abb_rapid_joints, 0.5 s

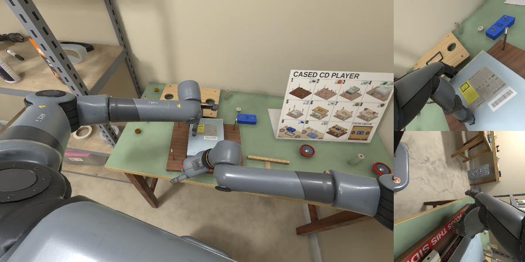R joints 57 31 -92 109 47 -37 -39, 396 130 864, 47 17 -87, -60 78 -17, 51, tips 19 35 122, 33 142 97, 6 64 126, -13 38 59. L joints 48 57 -70 103 46 -67 74, 571 189 895, -28 -5 -96, -94 -18 28, 96, tips 17 12 122, 29 -106 123, 6 -107 125, -13 -40 67. Torso joints 747. Base. Camera 120 25 1493, 57 20 -80, 34 -94 0
T_ROB_R: MoveAbsJ [56.8,31.3,-92.3,109.5,46.9,-37.0,-38.8], vmax, fine, tool0;
T_ROB_R: g_MoveTo 51.5;
T_ROB_R: Set_thumb [18.7,35.4,122.1];
T_ROB_R: Set_index [33.3,142.2,96.8];
T_ROB_R: Set_middle [5.6,64.4,125.6];
T_ROB_R: Set_ring [-13.0,37.6,59.3];
T_ROB_L: MoveAbsJ [47.6,56.8,-69.8,102.6,46.3,-67.1,73.7], vmax, fine, tool0;
T_ROB_L: g_MoveTo 96.0;
T_ROB_L: Set_thumb [17.2,11.9,121.9];
T_ROB_L: Set_index [29.1,-106.2,123.2];
T_ROB_L: Set_middle [5.6,-106.9,124.8];
T_ROB_L: Set_ring [-13.1,-40.2,67.2];
Set_torso [747.1];
Set_base [0.0,0.0,0.0];

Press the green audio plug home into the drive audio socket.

T_ROB_R: MoveAbsJ [66.1,28.9,-89.6,102.8,84.1,-40.5,-56.1], vmax, fine, tool0;
T_ROB_R: g_MoveTo 48.9;
T_ROB_R: Set_thumb [18.5,37.3,121.6];
T_ROB_R: Set_index [32.8,142.4,96.6];
T_ROB_R: Set_middle [5.6,63.3,124.8];
T_ROB_R: Set_ring [-13.1,37.3,59.7];
T_ROB_L: MoveAbsJ [47.2,56.3,-70.0,102.1,45.6,-66.6,73.9], vmax, fine, tool0;
T_ROB_L: g_MoveTo 95.8;
T_ROB_L: Set_thumb [17.3,12.9,121.9];
T_ROB_L: Set_index [28.9,-106.5,123.9];
T_ROB_L: Set_middle [5.6,-107.5,124.7];
T_ROB_L: Set_ring [-13.0,-40.2,67.1];
